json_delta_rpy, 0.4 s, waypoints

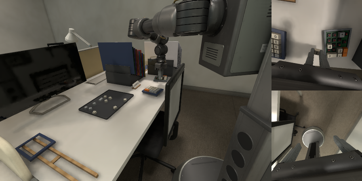R 351 -163 1034, 0 0 -100, 0 -100 0, 110. L 549 240 805, 0 0 -100, 78 -63 0, 17. Camera -436 486 1184, 90 -4 -43, -7 -100 -6

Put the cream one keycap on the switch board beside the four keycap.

{"right": {"position": {"x": 0.1, "y": 0.1, "z": -0.2}}, "left": {"position": {"x": 38.9, "y": -28.5, "z": -6.4}, "rotation": {"roll": 0.0, "pitch": -0.1, "yaw": 17.3}, "grip": 0.13}}
